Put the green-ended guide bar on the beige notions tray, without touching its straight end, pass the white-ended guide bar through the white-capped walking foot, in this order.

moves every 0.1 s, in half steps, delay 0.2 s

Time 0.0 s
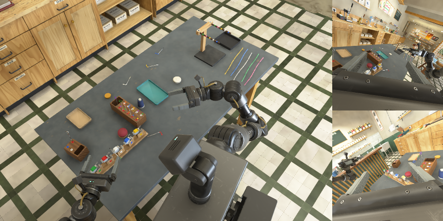C553 R497748449402507480483527595110e600785432 L432738373518507598597483484110e403779267

hold
B500500497
B499500490
B498500480
B498500469
R504500500 B497500458
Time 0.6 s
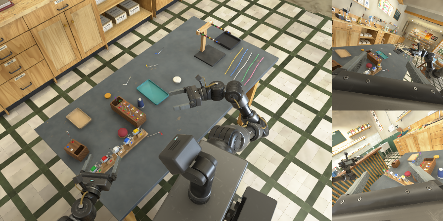C553 R499748449402507482484527595110e601785432 L433738374519507598597483482110e403779269

L501500503 B497500449
B496500441
R502500501 B495500434
R502500501 L502500501 B494500427
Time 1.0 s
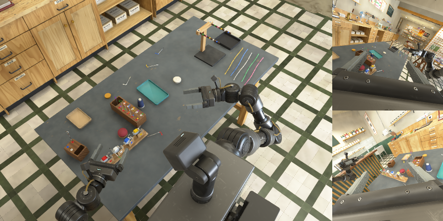C553 R517748451400507494496527596110e615785422 L442738385531507595594483471110e399779282

B494500422
B494500418
B494501416
B494501414
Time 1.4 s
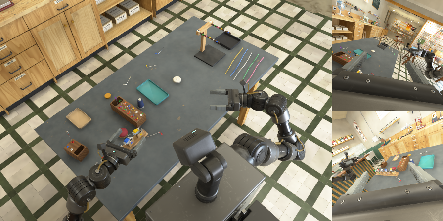C553 R547748450401507515516527595110e636785402 L460738401550507586586483452110e397779308

R501498498 B494501414
B494501415
B494501418
B495501423
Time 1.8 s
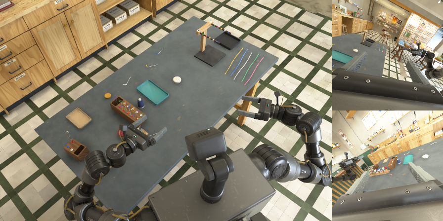C553 R585748438409507541541527587110e659785364 L488738415572507569569483430110e403779346

B495501428
B495501436
B496500442
R498500499 B497500450
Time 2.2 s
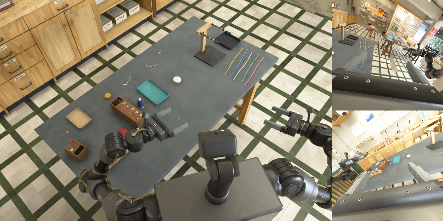C553 R608748425418507557557527578110e666785341 L508738420583507555555483419110e411779365

R497500501 B497500459
L497500501 B497500470
R497498501 B498500480
R497500501 B500500490
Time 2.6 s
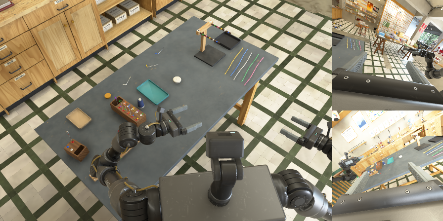C553 R624748411427507568567527569110e670785317 L525738421590507543543483411110e422779383

R497500503 L496500500
hold
hold
hold
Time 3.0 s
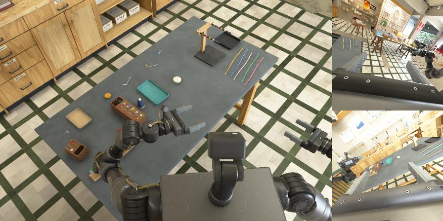C553 R625748410428507570568527568110e670785315 L526738421591507541542483411110e423779385

hold
hold
hold
R500498500 L500498500
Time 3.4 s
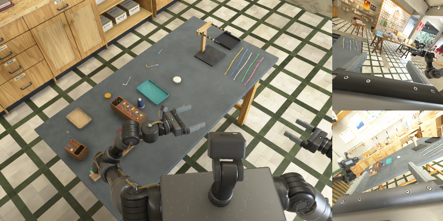C553 R625748410428507570568527568110e670785315 L526738421591507541542483411110e423779385

R500490500e500490500 L500490500e500490500
R500476500e500476500 L500476500e500476500
R500462500e500462500 L500462500e501462498
R498450499e502452501 L498450499e499450502
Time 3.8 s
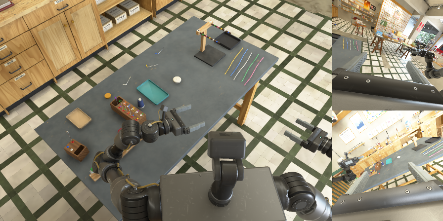C553 R625746410428507569568527568110e670783315 L526736421591507541542483411110e423777385

R498440499e505446504 L499440497e499440508
R500442500e503448503 L500442500e499442506
R500446500e502450501 L500448500e498448504
R500452500e500454500 L500452500e500452500
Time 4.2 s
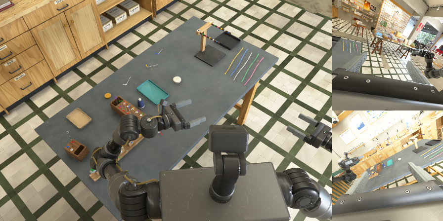C553 R625735410428507569568527568110e671773316 L526725421591507541542483411110e422766386

R500454500e500454500 L498452499e500454500
R501454498e498454499 L500452500e500454500
R501456498e499454497 L500456500e501456498
R500454500e500454500 L500454500e500454500
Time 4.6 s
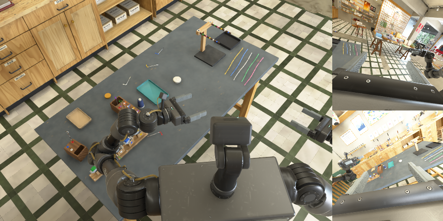C553 R625727410428507569568527568110e671766316 L526717421591507541542483411110e422759386

R500452500e500454500 L500454500e500454500
R498454499e500454500 L500454500e500454500
R498456499e498456499 L500458500e501456498
R500458500e496456498 L498458499e500458496
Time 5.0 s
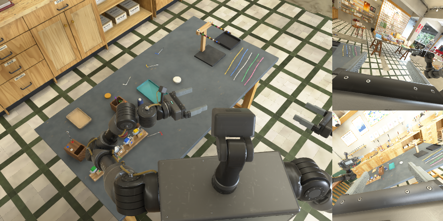C553 R625718410428507569568527568110e671757316 L526708421591507541542483411110e422750386

R500466500e493460495 L500466500e500468489
R500480500e493474495 L500480500e501480492
hold
hold
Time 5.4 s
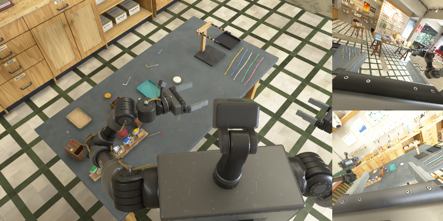C553 R625711410428507569568527568110e670749316 L526701421591507541542483411110e422742385

hold
L500498500
hold
hold
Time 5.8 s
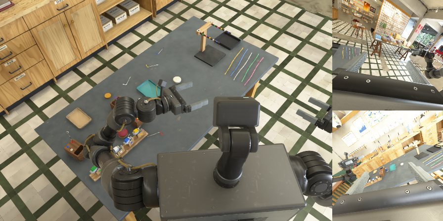C553 R625711410428507569568527568110e670748315 L526701421591507541542483411110e423741385

B506500500
B517500500
B529500500
B540500499
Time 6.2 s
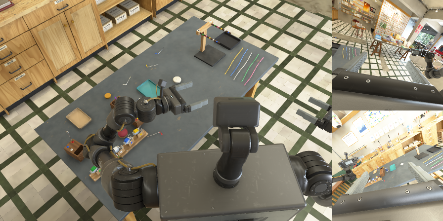C553 R625710411428507569568527568110e670748316 L526700421591507541542483411110e422741385

B551500499
B559500500
B564500500
B568500500
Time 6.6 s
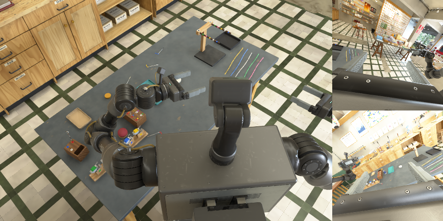C553 R624710429428507570568527568110e669748331 L525700439591507541542483411110e421741401

B570500500
B569500500
B565500500
B559500500
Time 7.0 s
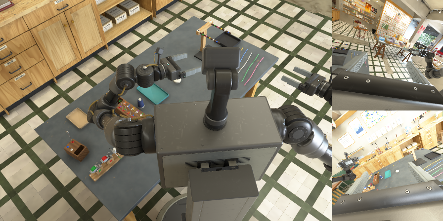C553 R622710457428507569568527568110e667748358 L523701467591507541542483411110e420741428

B551500501
B541500500
B530500500
B518500500
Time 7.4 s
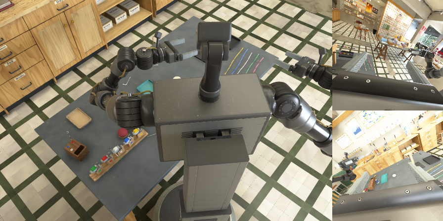C553 R620711481428507569568527568110e665748383 L521701491591507541542482411110e418741452

B507500502
B501500505
B499500512
B500500520
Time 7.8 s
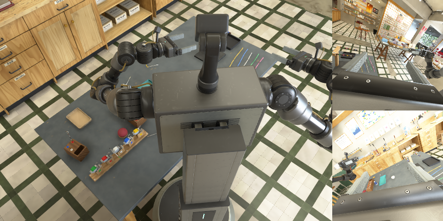C553 R620711487428507569568527568110e665748392 L520701498591507541542482411110e417741461

B500500528
R496502505 L496502505 B500500535
R497500503 B500500541
B500500547
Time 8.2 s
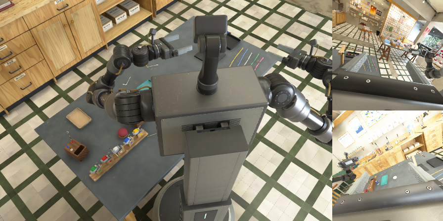C553 R613711492424507565564527572110e664748398 L514701496588507547547483414110e414741455

R499498497 B500500554
B499500560
L497500501 B500500565
B500500571
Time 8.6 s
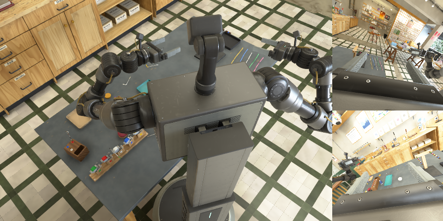C553 R595711504415507552552527581110e660748422 L496701492579507560560483422110e403741434

B500500575
B500500578
R498498499 B500500581
B500500585
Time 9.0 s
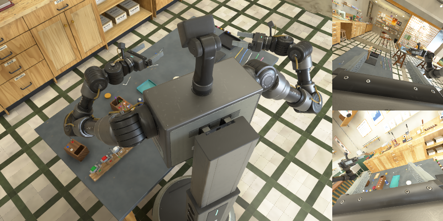C553 R572711514407507535536527589110e653748441 L476701484567507574574483435110e397741413

B500500588
L499500497 B500500588
B500500590
B500500590
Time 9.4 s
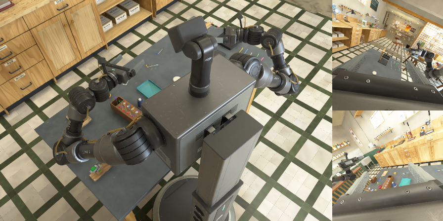C553 R540711520401507512513527595110e636748469 L454701469548507588587483454110e394741382

B500500590
R500500500 B500500589
B500500587
B500500585
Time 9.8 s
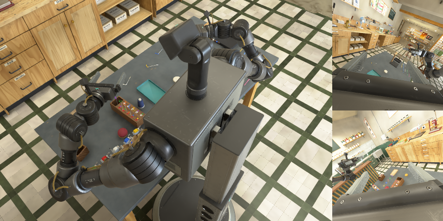C553 R505710518401507486489527596110e611748493 L435701447524507597596483478110e399741347

B500500583
B500500580
B500500575
B500500571
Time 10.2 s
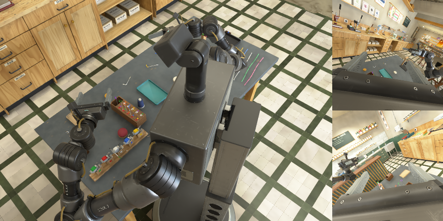C553 R473711509407507463466527590110e582748510 L423701422500507600598483501110e412741316

R502500501 B500500567
R502500501 B500500562
B500500555
R502500501 L501500503 B500500550
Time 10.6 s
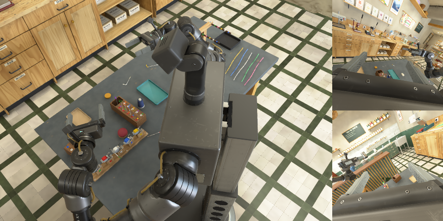C553 R450711495416507446449527582110e555748518 L418701400480507598596483521110e428741294

R502500501 B500500542
B500500536
B500500528
R502500501 B500500522
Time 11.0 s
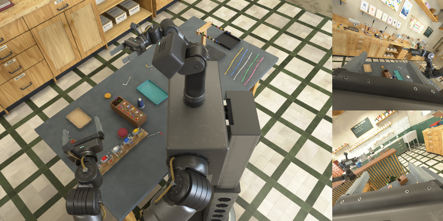C553 R434711482425507434438527573110e532748520 L417701384466507594592483535110e445741278

B500500514
R503500503 L499500502 B500500507
hold
R501500503
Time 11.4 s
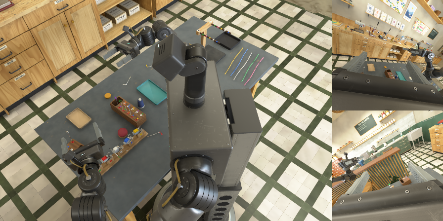C553 R430711478428507431434527570110e527748520 L417701379462507592591483539110e449741275

hold
hold
R489506491500500496460
R477516483500502489460
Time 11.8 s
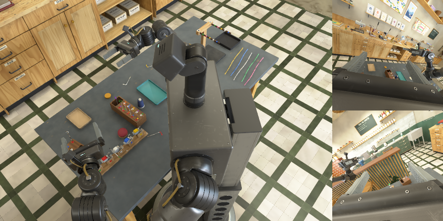C553 R430711478428507431434527570110e526748520 L417701379462507592590483539110e450741275

R455528472501504483460
R440538461501506477500
R425548451501508472460
R419554446503510468460
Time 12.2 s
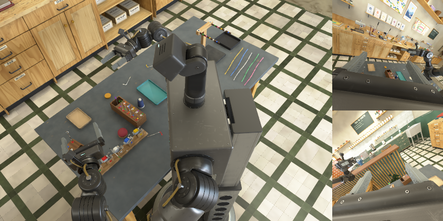C553 R425714475428513432438532571087e523747522 L417701379462507592590483539110e450741275

R415556444502512466464
R414556446502514466500
R415558444503514467500e382470506
R419558441503516467500e373482487
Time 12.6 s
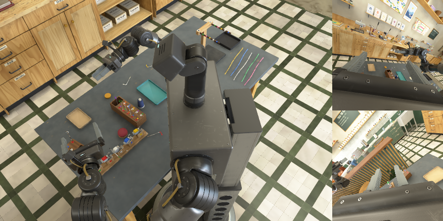C553 R409725464428528436450544575030e507741527 L417701379462507592590483539110e450741275

R425562437502520464500
R435568433503522462500
R454576426505526459500e372492447
R473580421505530459500e376474449
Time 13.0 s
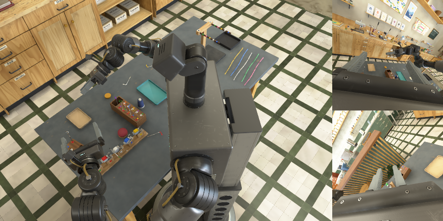C553 R394737453430546445470552580030e484737526 L416701379462507592590483539110e450741275

R502580420507532459500e383456454
R527578427506532461500e390446453
R546564439507530468500e399448450
R554554451507526475500e409436454
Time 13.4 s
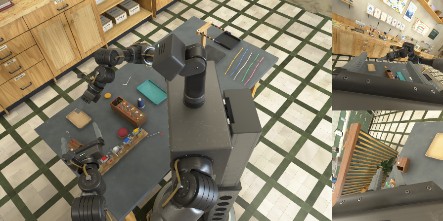C553 R390752438436566460501553585030e460734516 L416701379462507592590483539110e450741275

R556544456504522480500e412414456
R560542463504520480500e408392450
R567542466504520480500e402376425
R571542465506520481500e395368390
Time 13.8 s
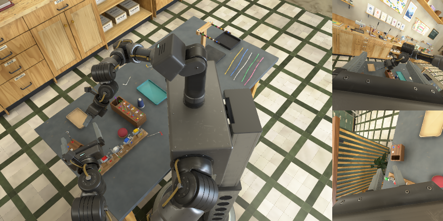C553 R400762428441576472523549584030e443721507 L417701379462507592590483539110e450741275

R576542465507520483500e398370343
R581544463508522482500e408380299
R587546464508524482500e432402258
R593548462510526482500e466430229
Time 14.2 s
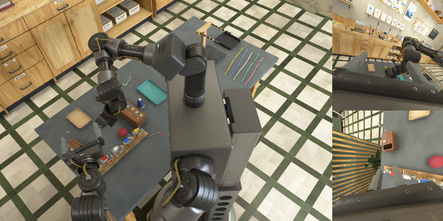C553 R415771420448584483541542581030e419692478 L416701379462507592590483539110e450741275

R596550459512528483500e503454218
R597552457512528483500e537472242
R576562465508524486500e540512321
R547570477507518490500
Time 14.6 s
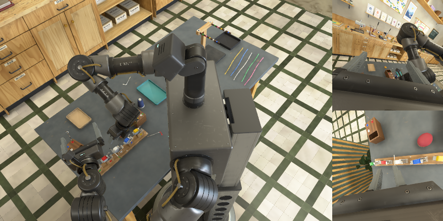C553 R429779414454588495556534575030e415682439 L416701379462507592590483539110e450741275

R516564489503510493500
R498552499
R493528501
hold
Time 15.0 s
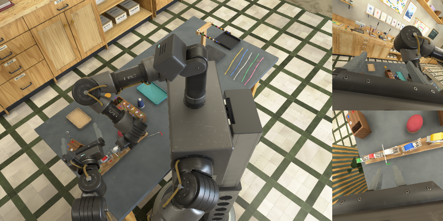C553 R437791409458591503566528570030e420688416 L417701379462507592590483539110e450741275

hold
hold
hold
R491510501500500500488
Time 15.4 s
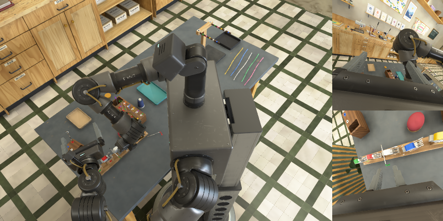C553 R436793409459591503566528570030e419691419 L417701379462507592590483539110e450741275

R484520502
R476532500
R472540499
R470542498502498501500
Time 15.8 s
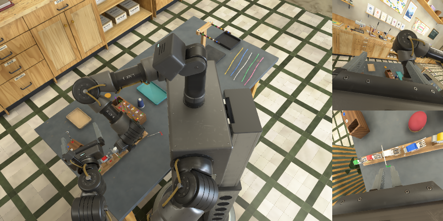C553 R434797409459591503566527570018e418694423 L417701379462507592590483539110e450741275

R476540500e493540543
R482530501e493536543
R488524502e493532541
R493512501
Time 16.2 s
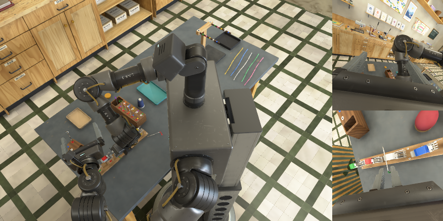C553 R429804409459591504565527571018e417699428 L416701379462507592590483539110e450741275

hold
hold
hold
R500500500500500500482
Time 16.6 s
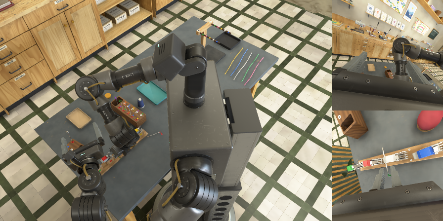C553 R428806409458591504565527571018e417703433 L417701379462507592590483539110e450741275

hold
hold
hold
hold
